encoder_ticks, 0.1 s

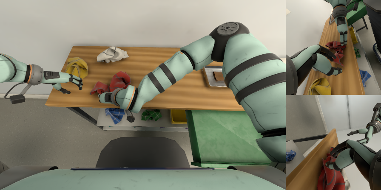R joints 97 19 -100 115 32 -59 70, 353 151 901, 50 12 -86, -1 99 13, 26, tips 13 20 104, 18 58 105, 4 59 106. L joints 76 107 -87 131 127 -36 -31, 361 285 963, 2 -3 -100, -48 88 -4, 34, tips 13 -16 105, 18 -63 106, 3 -63 106. Torso joints 250. Base. Head 0 55. Camera 124 2 1357, 47 0 -88, 0 -100 0
3149,2269,905,3360,2411,1380,2845,26,13,20,104,18,58,105,4,59,106,2912,3271,1055,3543,3493,1643,1695,34,13,-16,105,18,-63,106,3,-63,106,250,0,0,2048,2047,2673

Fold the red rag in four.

3137,2263,900,3339,2397,1396,2837,27,13,20,104,18,58,105,4,59,106,2911,3270,1055,3542,3493,1643,1695,34,13,-16,104,18,-63,105,3,-63,106,250,0,0,2048,2047,2673
